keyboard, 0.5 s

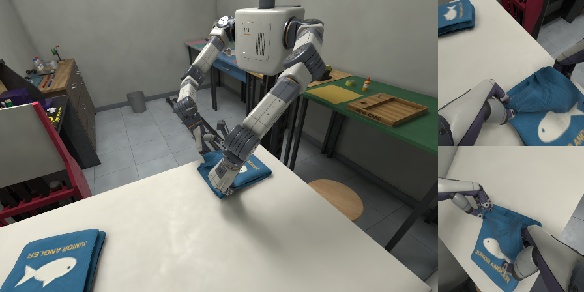R -10 495 649, 89 44 -10, -41 71 -56, 32, tips 15 23 124, 21 71 125, 4 70 125, -12 70 122, -27 72 110. L 5 510 513, 29 83 47, 85 -45 28, 0, tips 9 -39 125, 17 -51 126, 5 -54 127, -13 -47 122, -28 -49 109. Base. Camera 1362, -3 58 81, 100 5 0

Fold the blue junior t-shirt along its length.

R> a29 r3 w23 thumb 0 1 0
